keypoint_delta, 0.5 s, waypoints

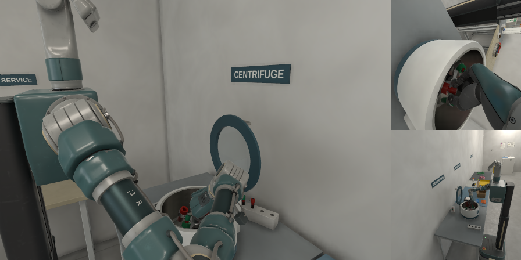R 28 459 646, 16 75 64, -94 31 -13, 9, tips 15 29 124, 15 62 126, 6 45 63, -10 43 56, -22 42 51. Base. Camera 605, -1 25 97, 100 3 0

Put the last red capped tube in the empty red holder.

R499473498508497500496501498t500496500i499506499m500499507r500498509l500498506 B500500500
